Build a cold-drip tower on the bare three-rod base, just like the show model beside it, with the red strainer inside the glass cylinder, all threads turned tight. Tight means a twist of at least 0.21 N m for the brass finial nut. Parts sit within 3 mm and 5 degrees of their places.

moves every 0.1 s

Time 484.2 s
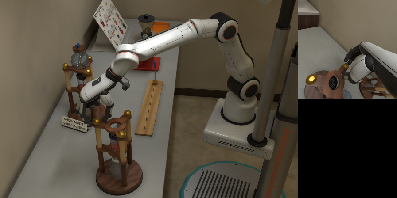C536 R448731534501600497401500487041t521534676i533596678m509596678r486557590l469556581e572659592

Rt500503501r500501505l501498504
Rl501500503
Rt500503500
Rt501500500i500502501m500502500
Rt500499500m500503500
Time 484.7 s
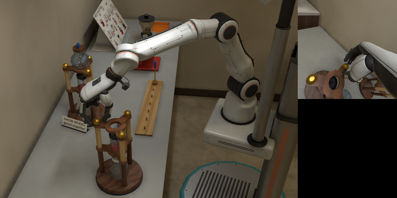C536 R448731534501600497401500487040t521536677i533598678m509597678r486558594l470555584e572659592

Rt500498500i500502500
hold
Rt500498500
Rt500497500
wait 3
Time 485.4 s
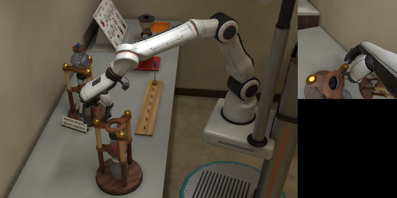C536 R448731534501600497401500487044t521534677i533599678m509599678r486558594l470555584e572660592

R501490501
R501482502t501495500i500503500m500503500
R500479507500498500500t500492500i500508500m500508500
R498482515501495500500t500491500i500510500m500510500
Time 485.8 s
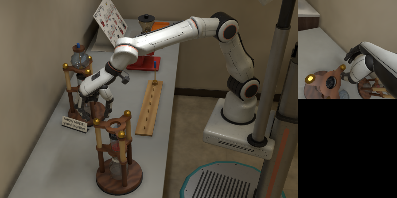C536 R448725535501600497401500486053t522529677i533603678m509603678r486558594l470555584e573659592

R498488528501492500500
R499494539501489501500
R503505544500488501500
R508516542499487500500
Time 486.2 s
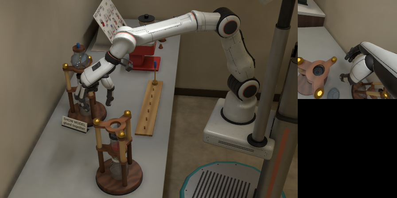C536 R448725552500600499405500468065t521523677i533610678m509610678r486558594l470555584e575657599

R512527538499487499500
R515533533499488500500
R516538528499489500500
R517540525500490499500
